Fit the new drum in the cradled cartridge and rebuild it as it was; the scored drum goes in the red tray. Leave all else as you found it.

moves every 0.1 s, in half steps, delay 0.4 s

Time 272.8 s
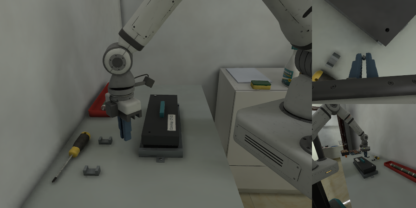C525 R475593390500600500565500424008e544472396

R531500500500378500500
R531500500500378500500
R531500502500376500500
R531500502500376500500
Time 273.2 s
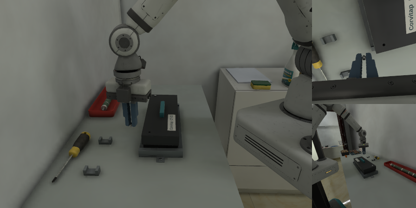C525 R480585390500600500599500485008e551465396

R529500500500382500500
R522506500498408500500
R516512501498440500500
R506510501500470500500
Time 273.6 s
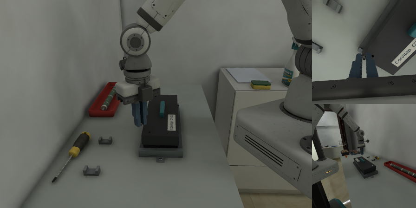C525 R487585390500600500575500567008e555463396

hold
hold
hold
hold
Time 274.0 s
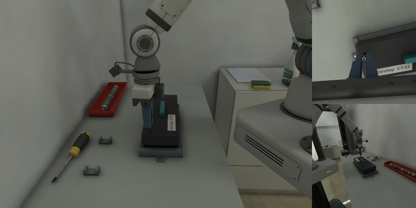C525 R491586390500600500517500598008e557461397

R500504500
R500508502
R500510502
R500510502
R502510500
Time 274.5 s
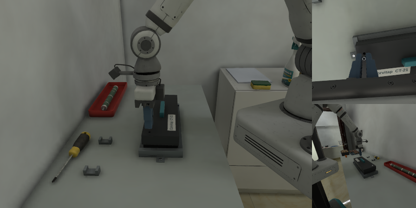C525 R491586390500600500513500599008e557461396

R500510500
R500510500
R500510500
R500510500
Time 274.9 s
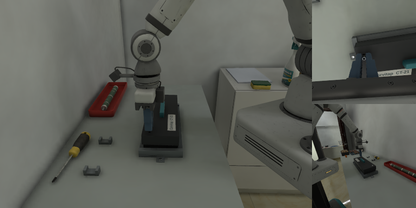C525 R492589391500600500513500599008e556462396

R500508500
R500500500
hold
hold
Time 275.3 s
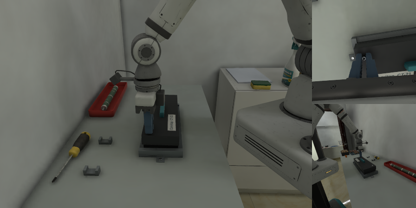C525 R492591391500600500513500599008e554463396

hold
hold
hold
R500500500500548500500
R500500500500596500500
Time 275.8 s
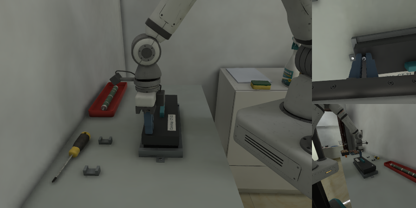C525 R492591391500600500513500599008e554463396

R500500500500616500500
R500500500500618500500
R500500500500618498500
R500500500500618498500
R500500500500618500500
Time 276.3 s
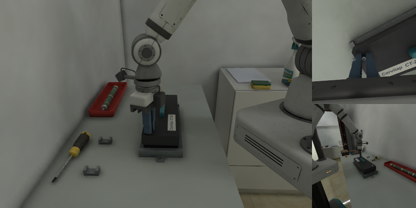C525 R492591391500600500553500585008e554463396

R500500500502620500500
R502500500500620498500
R502500500500618498500
R502500500500618500500
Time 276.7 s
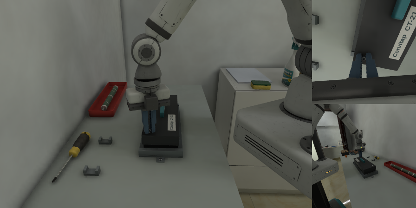C525 R492591391500600500599500516008e554463396

R502500500500618500500
R502500500500618498500
R502500500500618498500
R500500500500620498500
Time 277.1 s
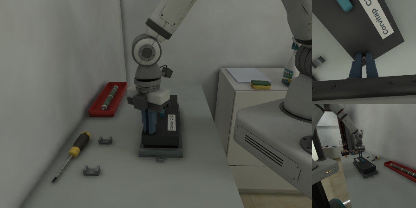C525 R492591391500600500583500445008e555463396

R500500498500620500500
R500500498500618500500
R500500498500618500500
R500500498500618498500
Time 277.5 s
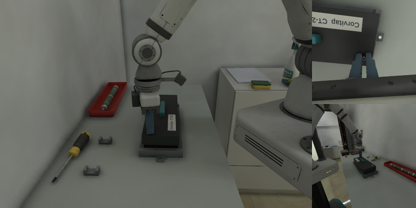C525 R492591391500600500503500400008e555463396

R500500498500618498500
R500500498500620500500
R498500498500620500500
R498500500500618500500
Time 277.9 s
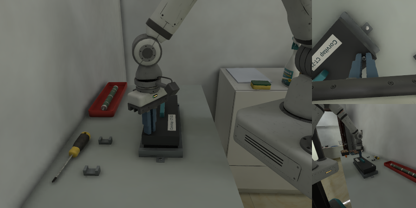C525 R492591391500600500434500425008e555463396

R498500500500618500500
R498500500500618500500
R498500500500616500500
R498500500500606500500
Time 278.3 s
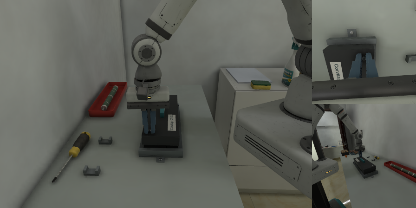C525 R492591390500600500400500500008e554463396

R500500500500586500510
R500500500500552500509
hold
hold
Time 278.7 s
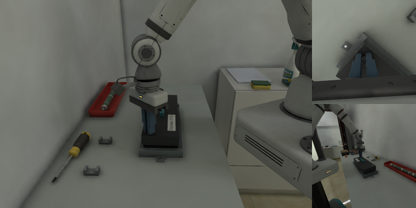C525 R492591390500600500441500581008e554463396

hold
hold
R500500502500452500500
R502500502500406500500
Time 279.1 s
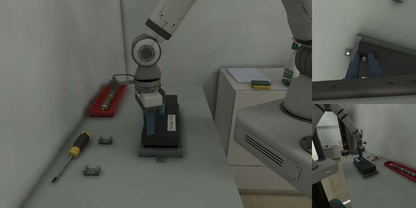C525 R492591390500600500469500595017e554463396

R502498502500384500500
R500498500500382500500
R500500500500380500500
R500500500500380500500
R500500500500382500500
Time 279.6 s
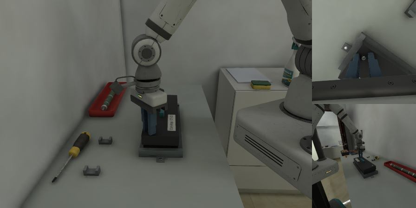C525 R492591391500600500441500581017e554463396

R500500500498382500500
R500500500498382500500
R500500500500382500500
R500500500500382502500
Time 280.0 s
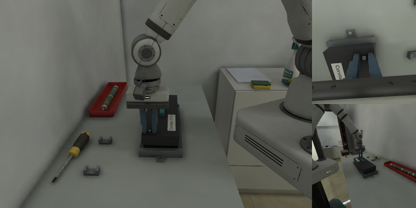C525 R492591391500600500400500508017e554463396

R500500500500380500500
R500498500500380500500
R500498500500382500500
R500500500498382500500
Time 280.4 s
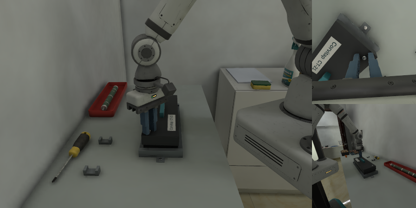C525 R492591391500600500436500423017e554463396

R500500500498382500500
R500500500500382502500
R500500500500382502500
R500500500500380500500
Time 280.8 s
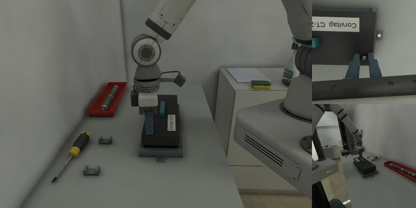C525 R492591391500600500515500401017e554463396

R500500500500380500500
R500500500500382500500
R502500500500382502500
R500500500500382502500
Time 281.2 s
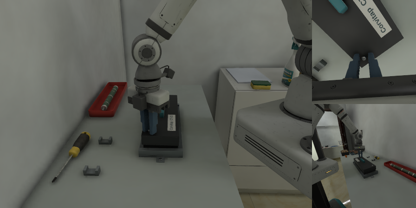C525 R492591391500600500584500446017e554463396

R500500500500382500500
R500498500500382500500
R500498500498384500500
R500500500498394500500
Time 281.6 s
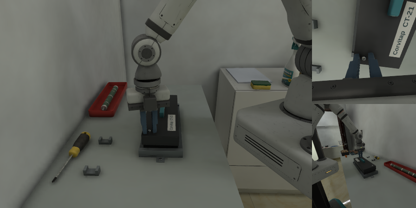C525 R492591391500600500596500529017e554463396

R500500500500414500483
R500500500500448500500
hold
hold
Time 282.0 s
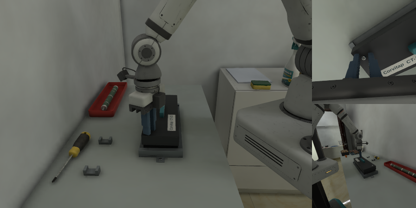C525 R492591391500600500543500590017e554463396

hold
hold
R500500502500508500500
R500500502500548500500
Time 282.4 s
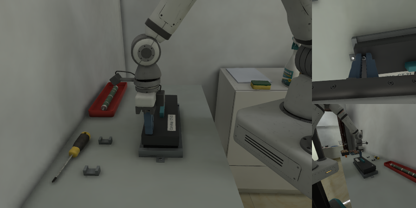C525 R492591390500600500513500599008e554463396

R500500500500590500500
R500500500502612500500
R500500500502618500500
R500500500500620500500
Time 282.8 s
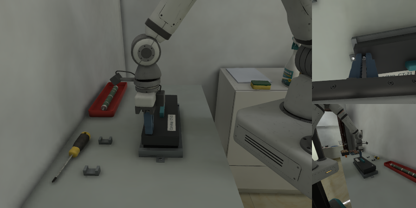C525 R492591390500600500518500598008e554463396

R500500502500618500500
R500500502500618498500
R500500500500618498500
R500500500500620498500
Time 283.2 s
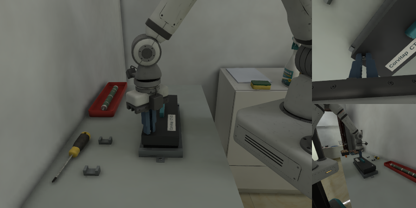C525 R492591390500600500583500555008e554463396

R500500500502618498500
R500500500502618498500
R500500500500618500500
R500500500500620500500
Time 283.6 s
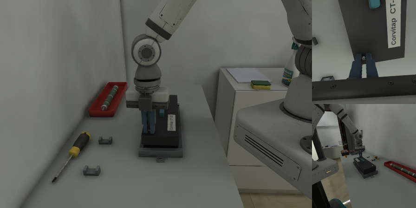C525 R492591391500600500597500474008e554463396

R500500500500620500500
R500500500500618500500
R500500500500618500500
R502500500500618498500
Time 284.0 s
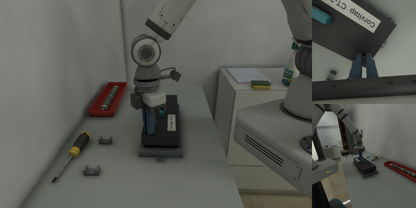C525 R492591391500600500544500410008e554463396

R502500500500618498500
R500500500500620500500
R500500500500620500500
R500500500500618500500
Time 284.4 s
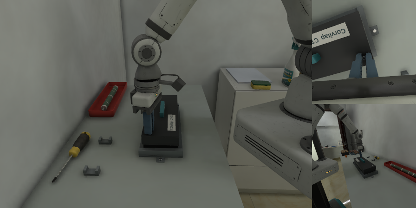C525 R492591391500600500471500404008e554463396

R500500500500618498500
R500500500500618498500
R500500500500618500500
R500500500502620500500
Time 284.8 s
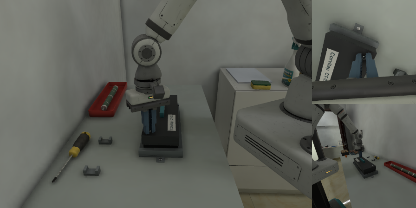C525 R492591391500600500405500469008e554463396

R500500500502618500500
R500500500500604500500
R500500500500586500510
R500500500500552500509
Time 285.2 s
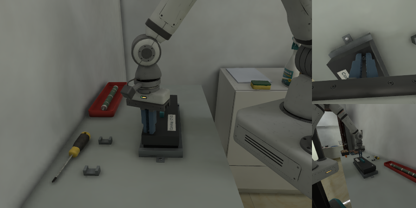C525 R492591391500600500414500551008e554463396

hold
hold
hold
hold
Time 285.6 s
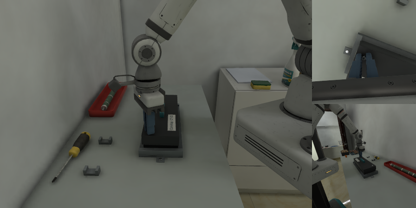C525 R492591391500600500461500592008e554463396

hold
hold
R500500500500454500500
R500500500500406500500
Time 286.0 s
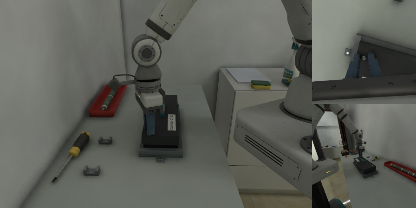C525 R492591391500600500469500595017e554463396

R500500500500382500500
R500500500500382500500
R500500500498382500500
R500500498498382500500
R500500500500380500500
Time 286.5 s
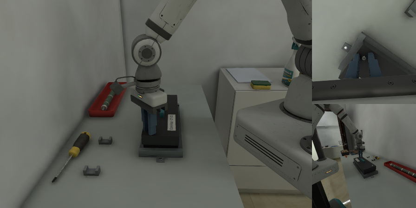C525 R492591391500600500433500574017e554463396

R500500500500380500500
R500500500500382500500
R500500500498382500500
R500500500500382500500
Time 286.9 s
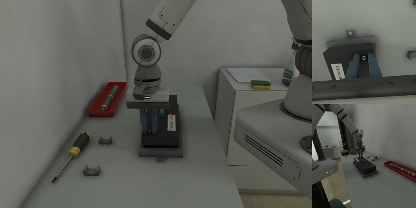C525 R492591391500600500400500498017e554463396

R500500500500382500500
R500500500500380500500
R500498500498380500500
R500498500498382500500
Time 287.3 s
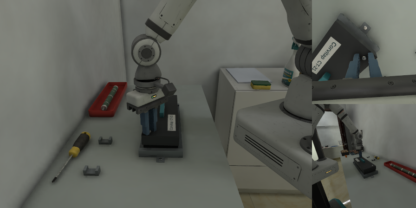C525 R492591391500600500436500423017e554463396

R500500500500382502500
R500500500500382502500
R500500500500380500500
R500500500500382500500
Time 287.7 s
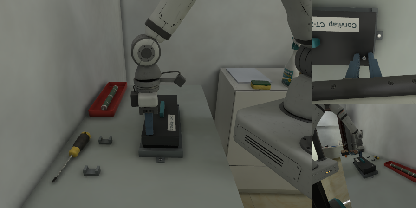C525 R492591391500600500516500401017e554463396

R500500500500382500500
R500500500500382500500
R500500500500380500500
R500500500498380500500
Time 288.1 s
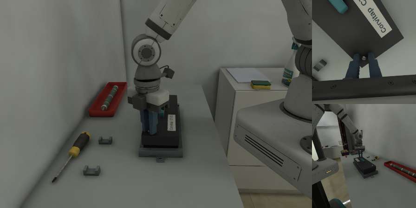C525 R492591391500600500585500447017e554463396

R500500500498382500500
R500500500498382502500
R500500500500384502500
R502500500500396502500
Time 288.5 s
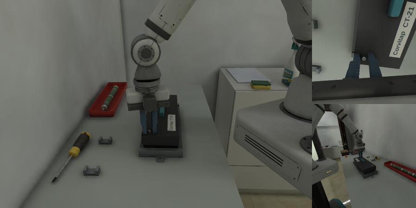C525 R492591391500600500596500529017e554463396

R500500500500414500483
R500498500500448500500
R500498500500480500500
hold
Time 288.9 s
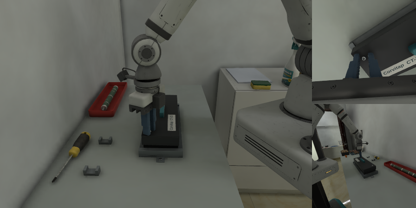C525 R492591391500600500543500590017e554463396

R500500500500508500500
R500500500500548500500
R500500500500592500500
R500500500500614500500
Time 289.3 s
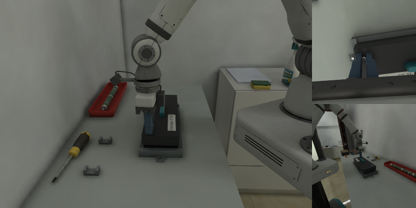C525 R492591391500600500513500599008e554463396

R500500500500618500500
R500500500500618498500
R500500500500618498500
R500500500500618500500
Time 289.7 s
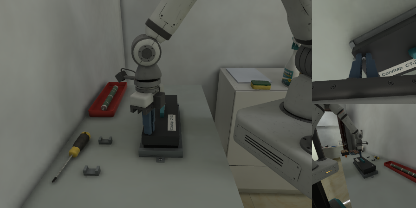C525 R492591391500600500553500585008e554463396

R500500500502618500500
R500500500500620500500
R500500500500620498500
R500500500500618498500
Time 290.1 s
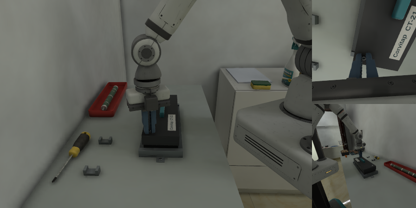C525 R492591391500600500599500516008e554463396

R500500500500618498500
R500500500500618500500
R498500500500620500500
R498500500500620500500
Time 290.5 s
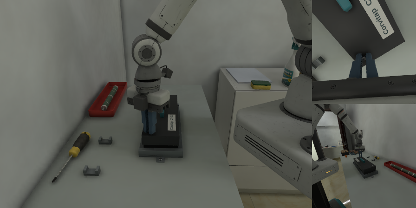C525 R492591391500600500577500436008e554463396

R500500500500618500500
R500500500500618500500
R500500500500618498500
R500500500500618498500
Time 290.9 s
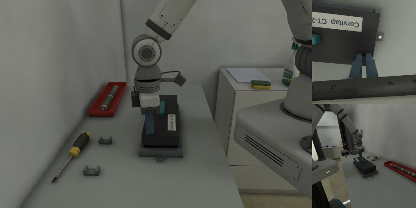C525 R492591391500600500513500401008e554463396

R500500500500620498500
R500500500500620500500
R500500500500618500500
R500500500500618498500
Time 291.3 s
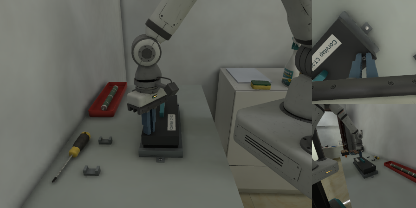C525 R492591391500600500434500425008e554463396

R500500500500620498500
R502500500500620498500
R502500500500616500500
R502500500502604500500
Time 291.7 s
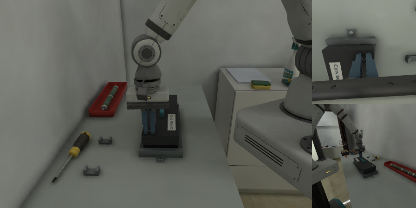C525 R492591391500600500401500510008e554463396

R500500500500586498510
R500500500500552498509
R500500500500520500500
hold
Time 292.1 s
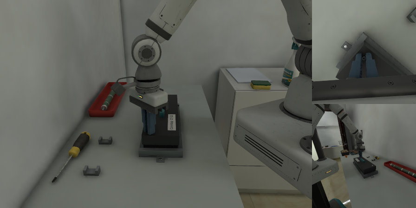C525 R492591391500600500441500581008e554463396

hold
hold
R500500502500452500500
R500500502500406500500
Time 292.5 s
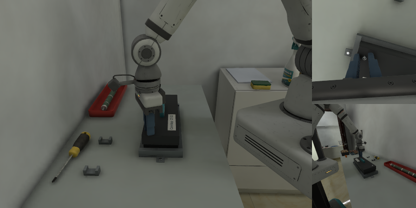C525 R492591390500600500470500595017e554463396

R500500500500384500500
R500500498500382500500
R500500498498380500500
R500500500498380500500
R500500500500382500500
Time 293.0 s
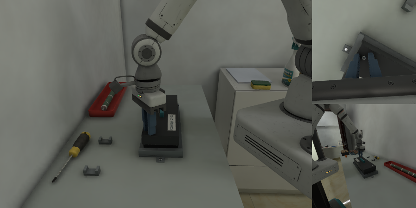C525 R492591391500600500441500581017e554463396

R500500500500382500500
R500500500500380500500
R500500500498380500500
R500500500498382500500
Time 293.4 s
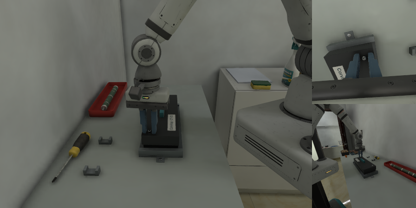C525 R492591391500600500400500508017e554463396

R500500500500382500500
R500500500500382502500
R500500500500382502500
R500498500500382500500
